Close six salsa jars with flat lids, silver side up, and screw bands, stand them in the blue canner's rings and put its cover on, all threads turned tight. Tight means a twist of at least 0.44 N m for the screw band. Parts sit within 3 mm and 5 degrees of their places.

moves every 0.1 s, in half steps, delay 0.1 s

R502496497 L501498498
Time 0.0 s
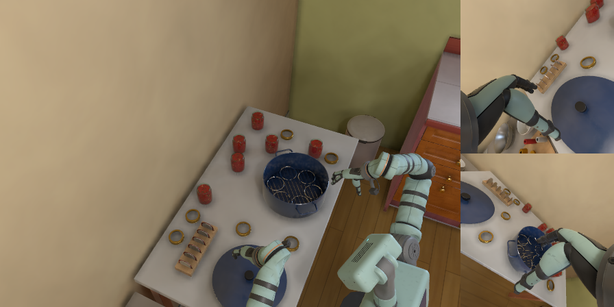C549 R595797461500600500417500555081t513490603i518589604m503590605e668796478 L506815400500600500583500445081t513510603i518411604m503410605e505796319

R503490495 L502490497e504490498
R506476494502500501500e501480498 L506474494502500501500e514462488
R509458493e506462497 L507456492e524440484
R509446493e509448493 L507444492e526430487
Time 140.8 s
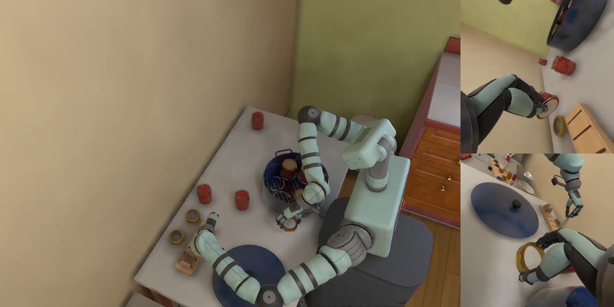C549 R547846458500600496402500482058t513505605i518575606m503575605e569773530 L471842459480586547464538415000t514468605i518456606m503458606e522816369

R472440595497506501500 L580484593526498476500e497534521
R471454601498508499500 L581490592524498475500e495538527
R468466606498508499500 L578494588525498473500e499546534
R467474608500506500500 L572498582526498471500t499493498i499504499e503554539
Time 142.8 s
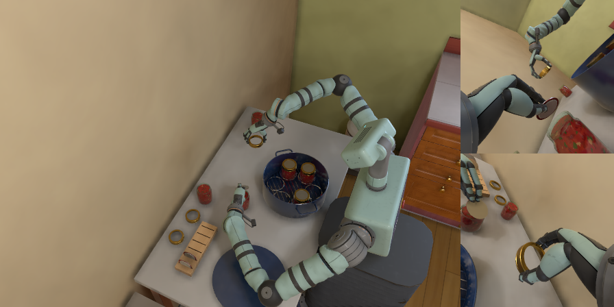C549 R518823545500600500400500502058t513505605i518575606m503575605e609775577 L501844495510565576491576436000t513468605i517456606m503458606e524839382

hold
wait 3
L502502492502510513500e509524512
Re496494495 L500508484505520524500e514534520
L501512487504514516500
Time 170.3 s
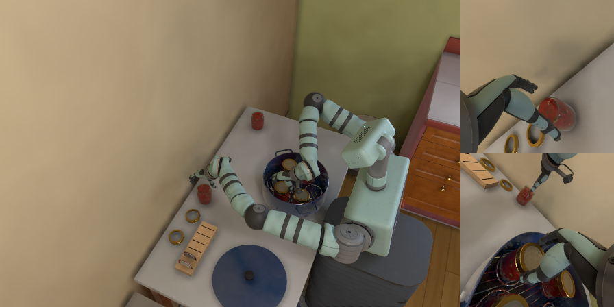C549 R544848498500600502417499556058t512504605i517575605m502575605e577780553 L459849509500600500593500464081t513511603i518412605m504411606e515797433

R502518501
R503506499
R503498499
hold
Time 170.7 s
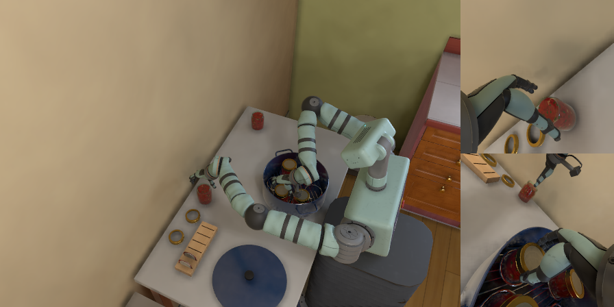C549 R544852498500600502417499556058t512504605i517575605m502575605e577782553 L459849508500600500593500464081t513511603i518412605m504411606e515797433

hold
L502510497t500496502i500503501m500502500
L500524493t500490502i500509501m500508500
L500526493499500502500t500487501i500512500m500511499
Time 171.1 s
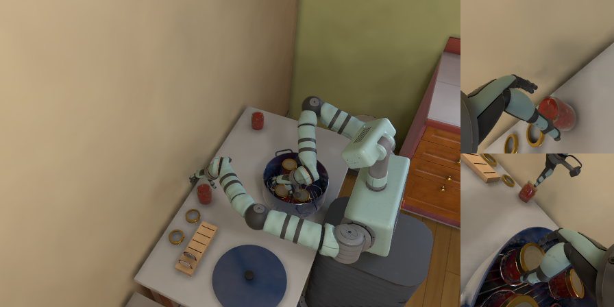C549 R544852498500600501417499556058t512504605i517575605m502575605e577782553 L459850508500600500593500464081t513510603i518413605m504411606e515798433

L500522493m500511499
Rt503525497 L501512494t500492500i500504498m500512500
Li500506499m500512500
Lt500500498i500505500m500507500
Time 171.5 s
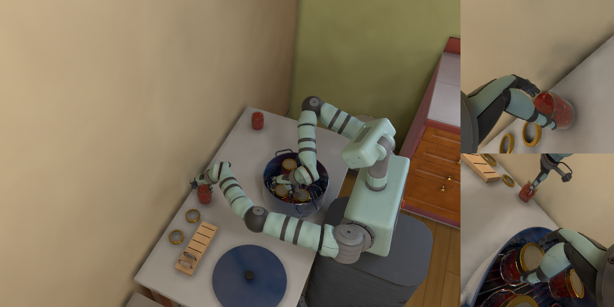C549 R543852498500600501417499556058t512504605i517575605m502575605e577782553 L459856507500600499593500464057t513495606i518426605m504427605e515801432

Lt500509499i500506500m500499500
Lt500498500i500501500m499500500
Lt500488500i500506500m500503500
L504492500t501477499i500511499m500507499
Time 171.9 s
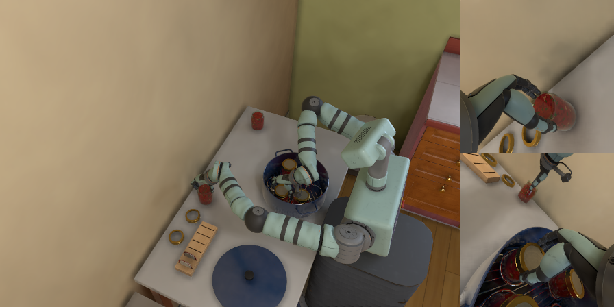C549 R544852498500600502417499556058t513504605i517575605m502575605e577782553 L459856507500600499593500464057t513499605i518431605m503429605e515801432

L507478500502504501500t501474498i499516498m500509499
L515464497502510501500
L546460490500520500500t501475497i499518497m500510498e488468465
L579464484500528500500
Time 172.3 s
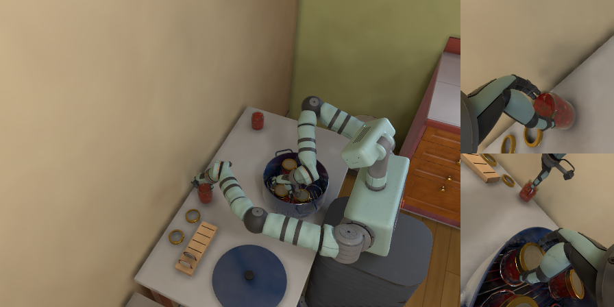C549 R543852498500600501417500556058t513504605i517575605m502575605e577782553 L461852507499600500591501459052t513495605i518431605m503431605e513796427

L602474481500530500500
L610484479498528499500
L606494481499526497500
L595500484499524497500
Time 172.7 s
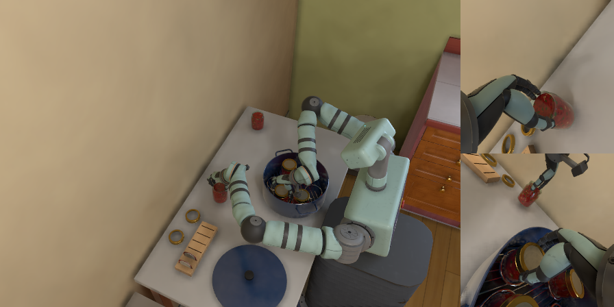C549 R544852498500600502417499556058t513504605i517575605m502575605e577782553 L482848503499600500581501441051t513495605i518431605m503431605e511792414

L583504486498522499500
L570508488498522499500
Rt500525497 L552516491499522497500
L534522494501518498500
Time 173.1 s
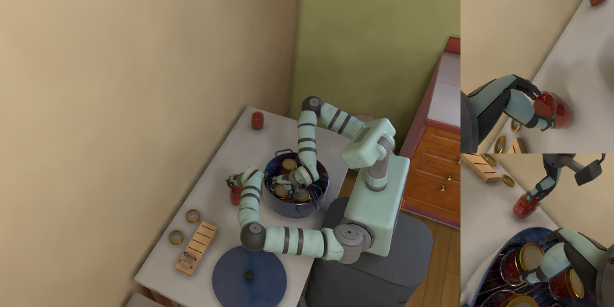C549 R543852498500600501417499556058t513504605i517575605m502575605e577782553 L499851500499600500569500428051t513495605i518431605m503431605e511793409

L518520497500510500500
L508516498
L504508500
hold
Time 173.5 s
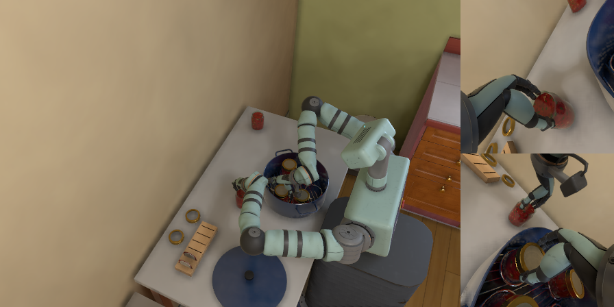C549 R543852498500600502417499556058t513504605i517575605m502575605e577782553 L502855500499600500564500424051t513495605i518431605m503431605e511795409

hold
hold
L501500498t501481498i499513498m501507498
L501494498t500493500i500505500m500502500
L503476499t500501500i500499500m500499500
